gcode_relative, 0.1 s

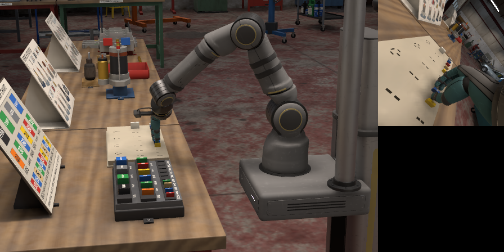R 414 -235 17, 0 -8 -100, 1 -100 8, 15, tips 13 26 105, 20 53 106, 6 53 105. Base. Camera 534 1672 628, -11 -95 -29, -99 12 -1

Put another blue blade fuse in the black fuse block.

G91 G1 X0.0 Y0.0 Z0.0 A0.0 B0.0 C0.0 S7.2
M100 (thumb) -0.1 6.0 -1.0
M100 (index) 0.5 -7.2 -1.0
M100 (middle) 0.0 -5.5 0.0
